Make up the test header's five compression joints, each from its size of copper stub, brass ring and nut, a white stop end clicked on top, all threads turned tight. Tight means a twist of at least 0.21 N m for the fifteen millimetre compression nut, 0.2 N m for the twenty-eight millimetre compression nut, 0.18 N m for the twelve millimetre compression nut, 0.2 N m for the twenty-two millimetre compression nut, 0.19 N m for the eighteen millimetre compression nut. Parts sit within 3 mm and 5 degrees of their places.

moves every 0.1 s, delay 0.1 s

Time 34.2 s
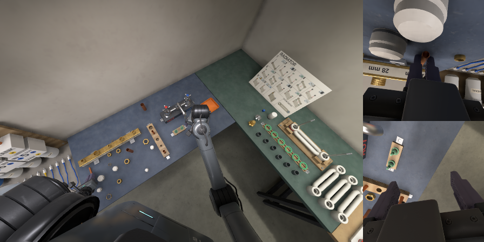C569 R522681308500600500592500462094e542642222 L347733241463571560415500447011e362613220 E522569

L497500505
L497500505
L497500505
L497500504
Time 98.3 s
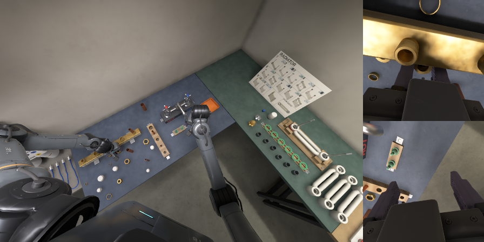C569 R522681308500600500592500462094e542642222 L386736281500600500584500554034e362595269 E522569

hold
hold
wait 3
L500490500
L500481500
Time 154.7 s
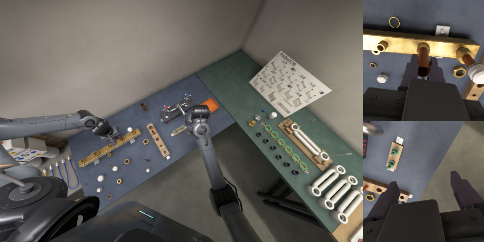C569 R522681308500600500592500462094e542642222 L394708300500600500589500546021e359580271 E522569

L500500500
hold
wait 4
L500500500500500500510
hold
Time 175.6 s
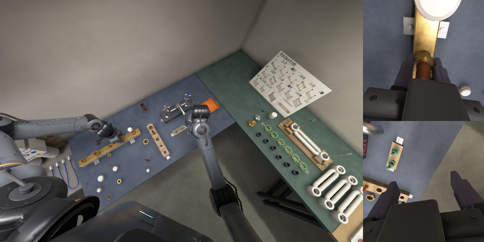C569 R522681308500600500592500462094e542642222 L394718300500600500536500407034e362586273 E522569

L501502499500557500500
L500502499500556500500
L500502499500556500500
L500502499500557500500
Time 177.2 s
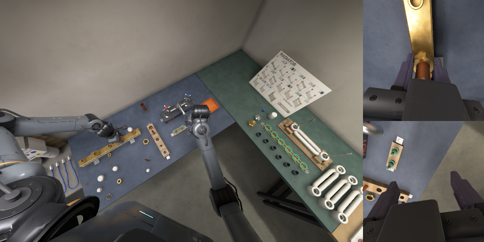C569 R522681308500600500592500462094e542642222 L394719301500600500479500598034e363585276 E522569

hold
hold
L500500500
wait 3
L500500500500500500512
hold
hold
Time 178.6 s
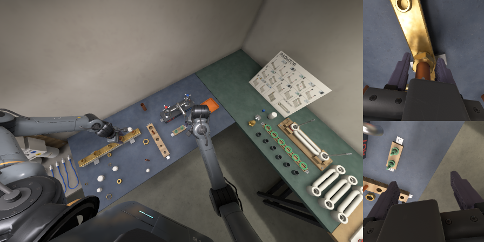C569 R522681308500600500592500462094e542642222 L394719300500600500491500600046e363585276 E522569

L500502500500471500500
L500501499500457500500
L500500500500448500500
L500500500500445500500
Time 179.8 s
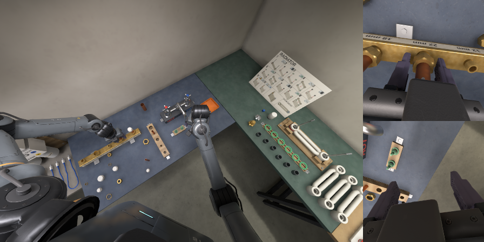C569 R522681308500600500592500462094e542642222 L394719300500600500419500442046e362586274 E522569

L501500501500444500500
L499501499499444500500
L500500499500444500500
L500500500500444500500
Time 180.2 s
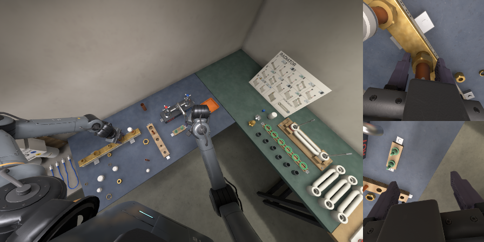C569 R522681308500600500592500462094e542642222 L394719300500600500489500401046e362586274 E522569

L500500500500444500500
L500500501500444500500
L500500500500444500500
L500500500500444500500
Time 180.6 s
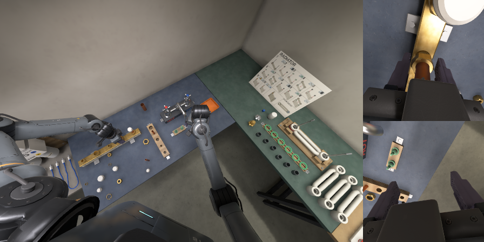C569 R522681308500600500592500462094e542642222 L394719300500600500568500426046e362587273 E522569

L500500500500444500500
L500500500500444500500
L500500500500444500500e500499501
L500500500500452499500
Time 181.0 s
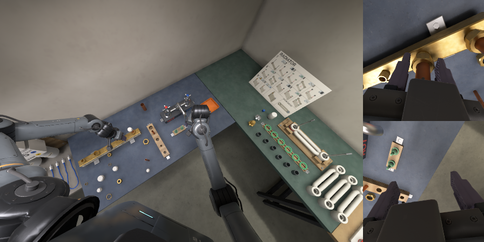C569 R522681308500600500592500462094e542642222 L394719300500600500600500503046e361588272 E522569

L500500501500462499460
L499500499499477500460
L500500500500491500460
hold
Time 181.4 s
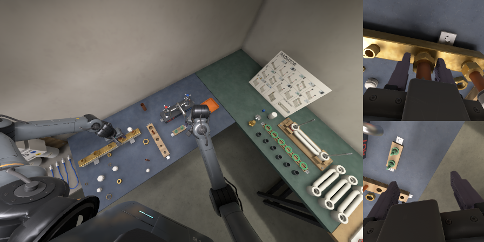C569 R522681308500600500592500462094e542642222 L394719300500600500583500557046e361587272 E522569

L500500500500500500460
hold
hold
hold
L500500499500517500500
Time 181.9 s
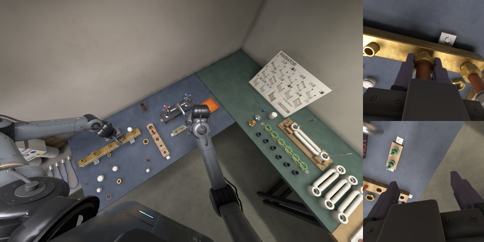C569 R522681308500600500592500462094e542642222 L394719301500600500581500558034e361587272 E522569

L500500499500535500500
L500500499500546500500
L500500499500552500500
L500500499500555500500
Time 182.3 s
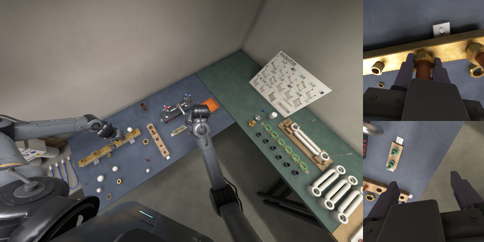C569 R522681308500600500592500462094e542642222 L394719300500600500600500507034e361587272 E522569

L500500499500556500500
L500500499500556500500
L500500499500556500500
L500500499500556500500e502497504
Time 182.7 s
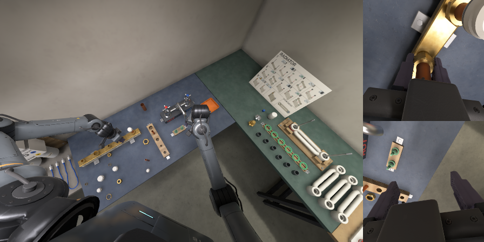C569 R522681308500600500592500462094e542642222 L394719300500600500571500430034e362587273 E522569

L500500499500556500500
L500500499500556500500
L500500499501556500500
L500500499501557500500
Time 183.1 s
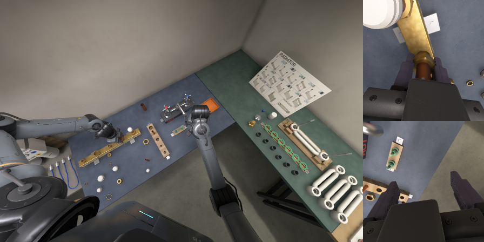C569 R522681308500600500592500462094e542642222 L394719300500600500495500400034e362587274 E522569

L500500499500556500500
L500500499500556500500
L500500499500556500500
L500500499500556500500
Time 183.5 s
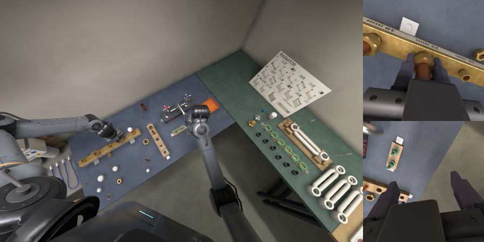C569 R522681308500600500592500462094e542642222 L394719300500600500421500438034e362587274 E522569

L500500499500556500500
L500500499500556500500
L500500499500556500500e501498503
L500500499500557500500
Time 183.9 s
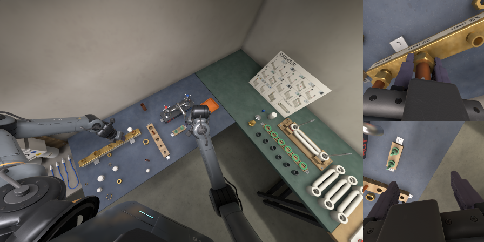C569 R522681308500600500592500462094e542642222 L394720300500600500402500518034e363587275 E522569

L500500499500557500500
L500500499500556500500
L500500499500554500500
L500500499500547500500
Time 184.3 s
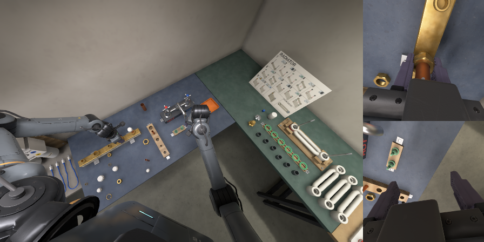C569 R522681308500600500592500462094e542642222 L394719300500600500449500586034e363586276 E522569

L500500499500536500500
L500500499500520500500
hold
L500500499500501500500
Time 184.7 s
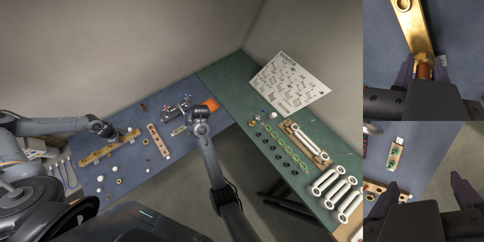C569 R522681308500600500592500462094e542642222 L394719300500600500491500600034e363586276 E522569

hold
L500500499500500500512
hold
L500500499500499500500
hold
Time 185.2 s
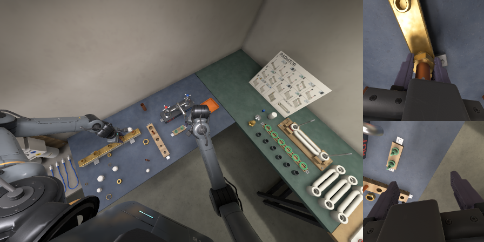C569 R522681308500600500592500462094e542642222 L394719300500600500492500600041e363586276 E522569

L500500501500497500500
L500500502500483500500e501498502
L501500501500467500500
L501500501500455500500
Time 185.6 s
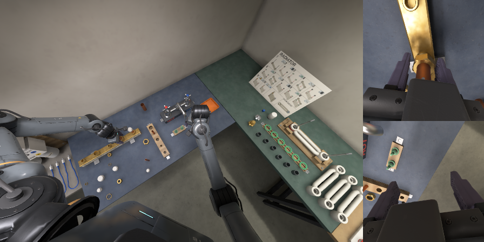C569 R522681308500600500592500462094e542642222 L394719300500600500474500596046e363585276 E522569

L500500500500448500500
L499500499500444500500
L500500499500444500500
L500500500500444500500
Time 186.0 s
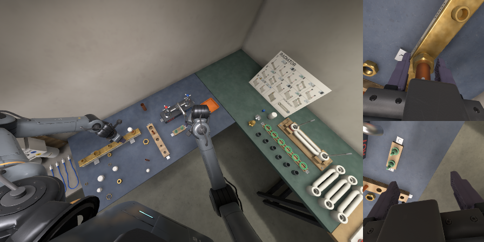C569 R522681308500600500592500462094e542642222 L394720300500600500413500549046e363586276 E522569

L500500501500444500500
L499500500500444500500
L500500500500444500500
L500500500500444500500e501500502
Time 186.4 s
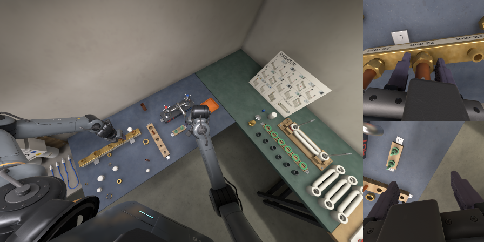C569 R522681308500600500592500462094e542642222 L394720300500600500406500467046e362587274 E522569

L500500500500444500500
L500499501500444500500
L500500499499444500500
L500500499499444500500
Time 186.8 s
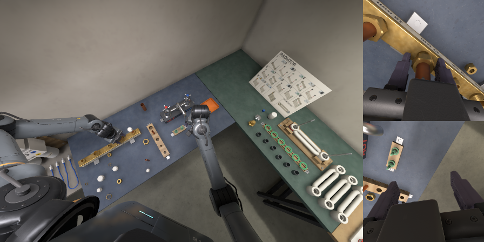C569 R522681308500600500592500462094e542642222 L394719300500600500463500407046e362586274 E522569

L500500500500445500500
L500500501500444500500
L500500500500444500500
L500500500500444500500
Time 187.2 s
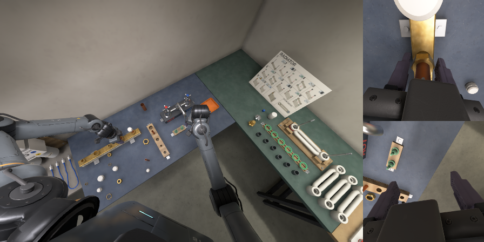C569 R522681308500600500592500462094e542642222 L394719300500600500545500411046e362587273 E522569

L500500500500444500500
L500500500500444500500
L500500500500444500500
L500500500500444500500e501499502
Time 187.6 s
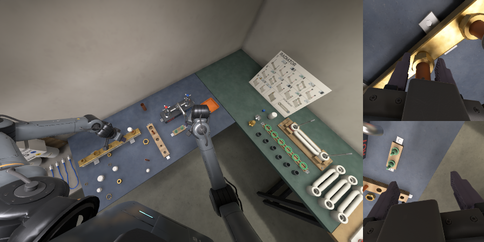C569 R522681308500600500592500462094e542642222 L394719300500600500597500475046e361588272 E522569

L500500500500445500500
L500500501500454500500
L499500499499465500460
L500500499500480499460
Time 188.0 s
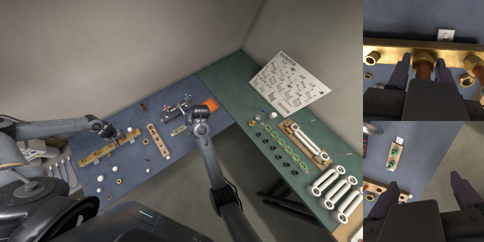C569 R522681308500600500592500462094e542642222 L394720300500600500588500548046e362588273 E522569

L501500500500493500460
L500500500500499500500
L500500500500500500466
hold
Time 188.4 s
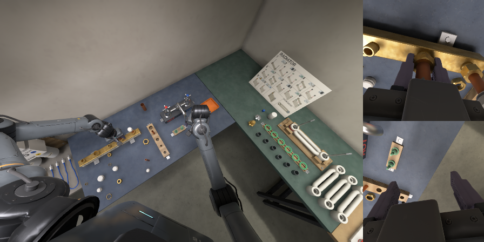C569 R522681308500600500592500462094e542642222 L394719300500600500582500558034e361588272 E522569

hold
hold
L500500500500517500500
L500500500500534500500
L500500500500546500500
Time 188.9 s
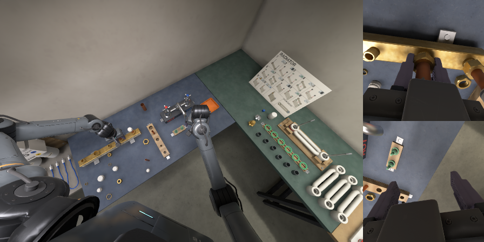C569 R522681308500600500592500462094e542642222 L394719300500600500590500543034e362588272 E522569

L500500500500553500500
L500500500500555500500
L500500500500556500500
L500500500500556500500
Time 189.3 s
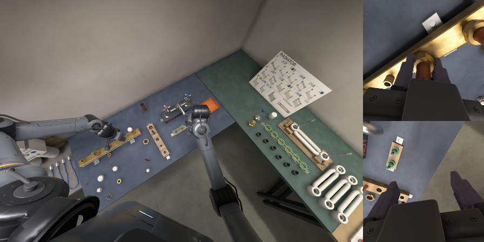C569 R522681308500600500592500462094e542642222 L394720300500600500594500466034e362588273 E522569

L501500500500556500500
L501500500500556500500
L501500500500556500500
L501500500500557500500e502497505
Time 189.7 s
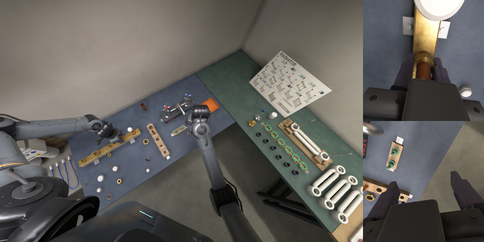C569 R522681308500600500592500462094e542642222 L394720300500600500536500407034e362588273 E522569

L501500500500556500500
L501500499500556500500
L501500499500556500500
L501500499500556500500
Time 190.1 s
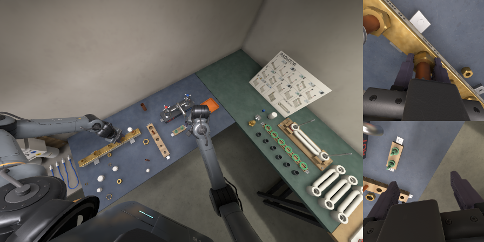C569 R522681308500600500592500462094e542642222 L394720301500600500454500411034e362587275 E522569

L501500499500556500500
L501500499500556500500
L501500499500556500500
L501500499500556500500
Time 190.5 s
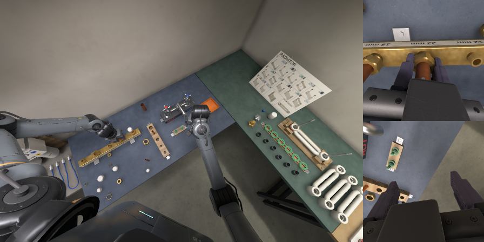C569 R522681308500600500592500462094e542642222 L394720301500600500403500476034e363587275 E522569

L500500499500556500500
L500500498500556500500
L500500499500556500500e502497504
L500500499500556500500
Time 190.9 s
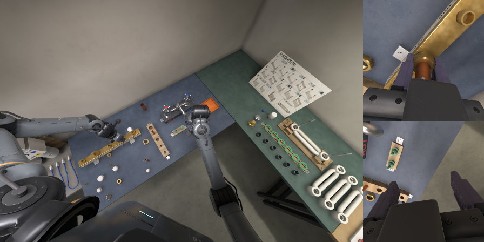C569 R522681308500600500592500462094e542642222 L394720301500600500418500557034e363586275 E522569

L500500499500555500500
L500500499500547500500
L499500499500536500500
L499500499500520500500
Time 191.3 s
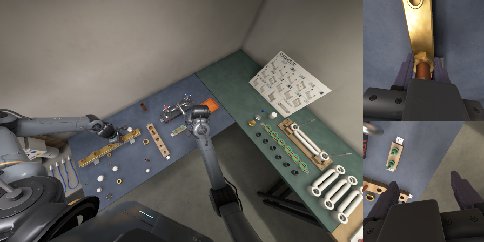C569 R522681308500600500592500462094e542642222 L395720301500600500479500598034e363586277 E522569

L499500499500507500500
hold
hold
L499500499500500500512
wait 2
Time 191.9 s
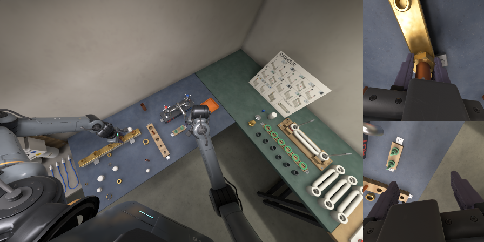C569 R522681308500600500592500462094e542642222 L395720300500600500492500600034e364586277 E522569

hold
L500500500500499500500
hold
L501500501500497500500
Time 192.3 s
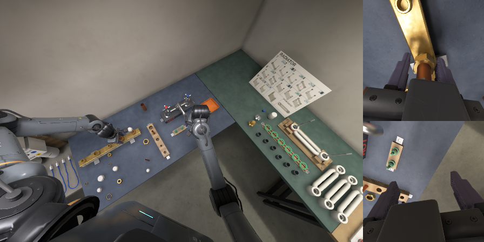C569 R522681308500600500592500462094e542642222 L394720300500600500491500600046e364586277 E522569

L500500500500483500500
L500500500500467500500
L500500500500455500500
L500500500500447500500
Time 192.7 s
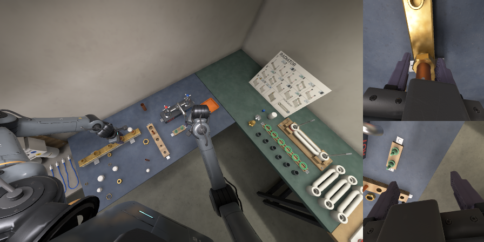C569 R522681308500600500592500462094e542642222 L394720300500600500466500594046e363586276 E522569

L500500500500444500500
L500500501500443500500
L500500500500443500500
L500500500500444500500e500499501
